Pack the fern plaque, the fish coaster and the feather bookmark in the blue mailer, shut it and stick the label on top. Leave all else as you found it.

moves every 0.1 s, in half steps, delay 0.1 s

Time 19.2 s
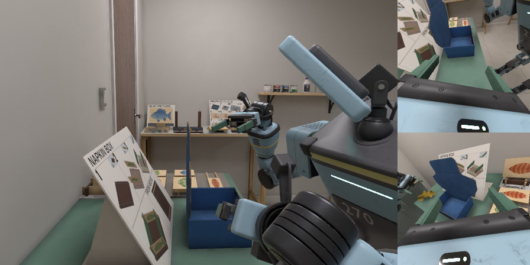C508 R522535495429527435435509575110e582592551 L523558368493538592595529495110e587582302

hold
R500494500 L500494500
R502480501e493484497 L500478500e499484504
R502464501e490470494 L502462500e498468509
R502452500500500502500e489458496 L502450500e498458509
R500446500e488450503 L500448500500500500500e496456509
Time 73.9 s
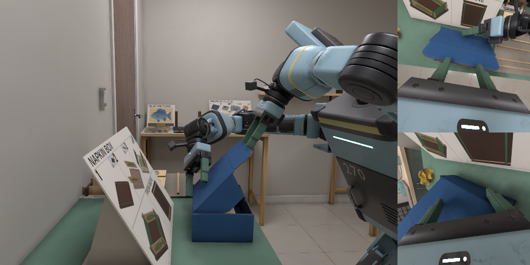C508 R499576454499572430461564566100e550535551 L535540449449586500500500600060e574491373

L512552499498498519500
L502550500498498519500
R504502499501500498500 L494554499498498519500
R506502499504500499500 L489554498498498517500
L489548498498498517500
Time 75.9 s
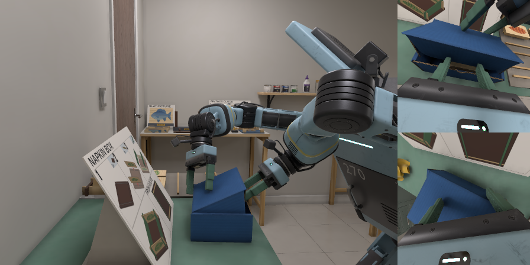C508 R500578454495588453448538577100e547526543 L531575449419559500499500600060e565505382

R504514499
R502512500506498501500
R502510500
hold
R502510500504498501500 L498498500
R504514499511498504500 L506488499
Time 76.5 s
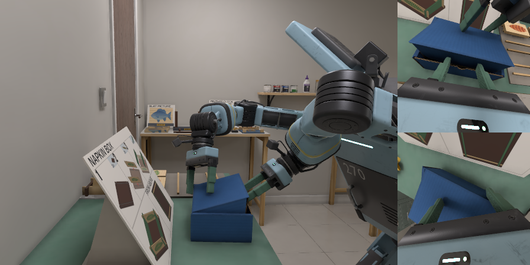C508 R501579454494591459446532578100e547524541 L533575449419559500500500600060e565505383

R504516501516496507500 L514480497500500498500
R504518501520494508500 L510478491501500496500
R504518501520494508500 L504482489504500491460
R502514501518496508500 L500482484505502486460e515484459
R502512501516498509500 L499478478506502482460e521480448
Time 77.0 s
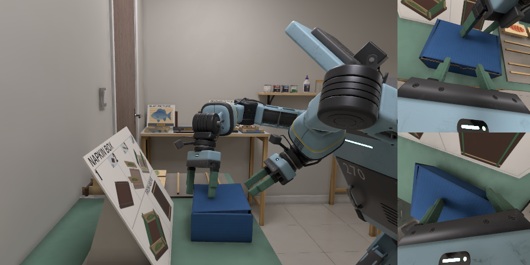C508 R501581454491595470442520579100e546522537 L535571447421562501500499600056e567503379

R502510501512500507500 L496476472508502480460e525484439
R500508502 L493476471509504477473
R498486500501498498500 L492478475507504478500
R493460504497498497500 L491482479506504482500
R491446525498496500500 L492484483507502484500
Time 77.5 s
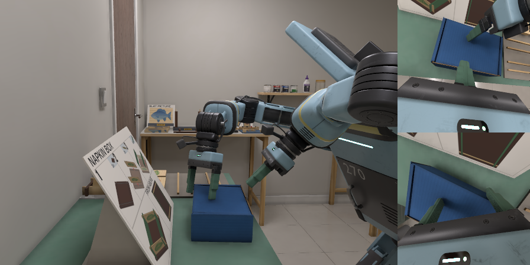C508 R501580455488596476441513580100e546519535 L534565440434575507502492600000e573499363

R493454551504492507500 L492486485506502482500
R496468581510488516500e522474561 L489488488504502483500
R499480603515484521460e533474579 L488490491505502485500e510500481
R499484611518482523460e538480584 L486488493507502484500e509500484
R499482611518482525460 L485488495507502484500
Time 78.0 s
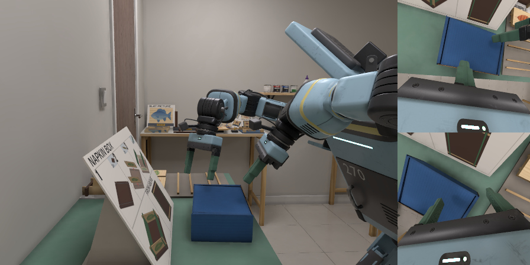C508 R500570471481596480433502574096e551513548 L532561437447584513502486599000e577500356

R499484611518484525460 L483492496506504482500
R499486611518484523473 L483494498506504482500
R499484611520484522500 L480494501507502484500
R497484610520484524500e557504569 L481494505505502485500
R487486602518484525500e555508561 L479496507505502485500
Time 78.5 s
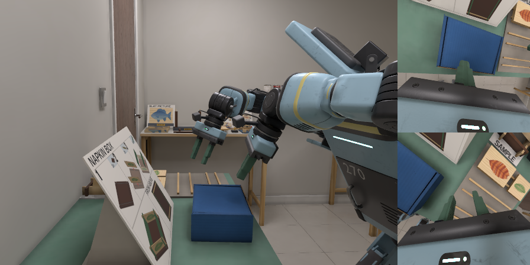C508 R499565501462592491424475560040e564513571 L527558436461590520502479598000e577503354

R473492595518482523500e549516552 L477496507507502484500
R453500587518484523500e535518537 L473496508506502482500
R436504577518484525500 L474496510506504482500
R419510568518484525500 L474496510506504482500
R411514560518484523500 L475498508506502482500
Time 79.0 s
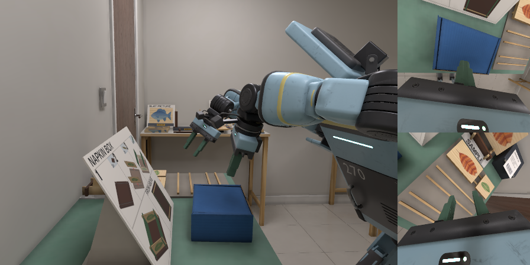C508 R490563526442582498425448541040e576517583 L520557438477594526501474597000e573506358

R405516557518484525500 L479496507507502486500
R406516555516484525500 L485498506504502491500
R423514547513486520500e485510489 L491498504503500493500
R440508534510490516500 L495498503
R447504529509490514500 L498500500
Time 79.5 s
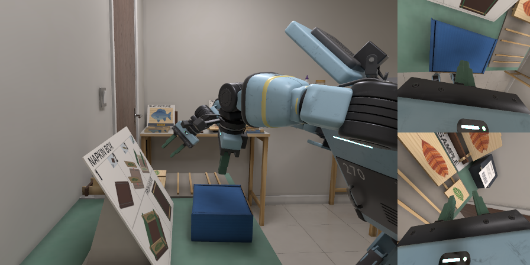C508 R466568542427569499433429521040e573521581 L515556440488595530499469595000e569510363

R449508528509490514500
R449510526509492514500
R447512527509492514500
R447512527509490514500
R451512526509492514500
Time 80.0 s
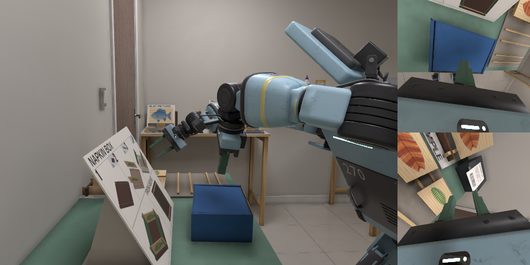C508 R452570550419559498441419508040e568525577 L515556440489595530499469595000e569510363

R457514518507492513500
R465516508506494509500
R476516502505496505500
R484510500503498503500
R492506500
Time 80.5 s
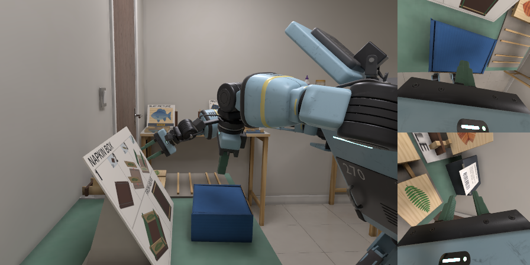C508 R441574554414551496449414498040e562529572 L515556440489595530499469595000e569510363

R498502500500500502500
hold
hold
R481508490497498507500
R465516482497498513500
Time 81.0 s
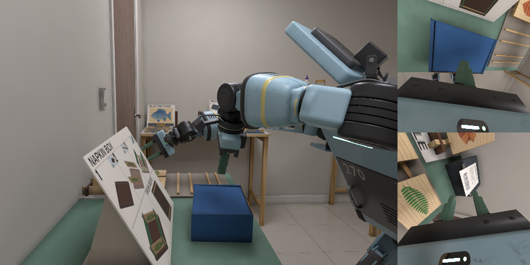C508 R440575554413550496450413497040e562530571 L515556440489595530499469595000e569510363

R459516483499498515500
R461506491499500513500
R469502497498500511500
R475500500500500508500e483506469
R484498502
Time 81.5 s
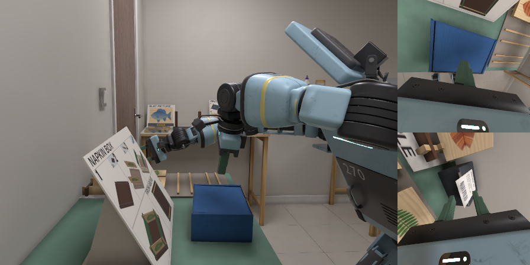C508 R431577550408540494460408498040e556536562 L515556440489595530499469595000e569510363

R489498498500500502500
hold
hold
hold
R500500502500500500460
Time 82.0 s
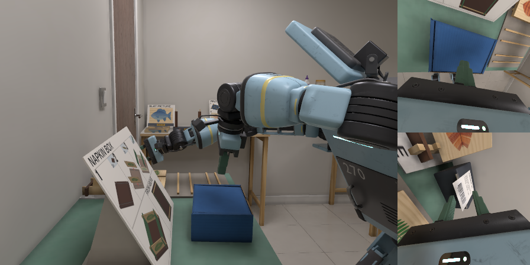C508 R428577550408538494462407498040e554536559 L515556440489595530499469595000e569510363

hold
hold
hold
hold
hold
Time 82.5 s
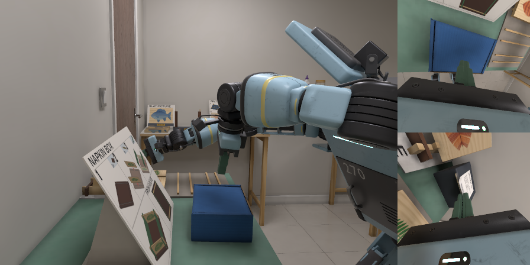C508 R428577550407537494463407497000e554536559 L515556440489595531499469595000e569510363

hold
hold
R504480499
R506460499500500498500
R508452498498500492500
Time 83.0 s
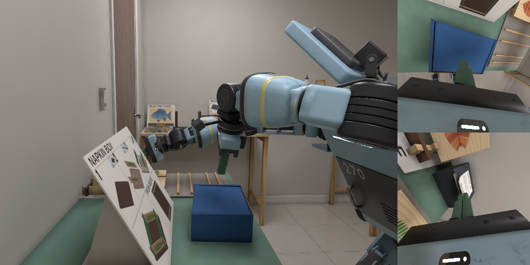C508 R428574550408538494462407497000e554535559 L515557440489595530499469595000e569510363

R508460498499500488500
R505462497501500485500
R512464497500496484500
R527458494500492484500
R550462493499488488500
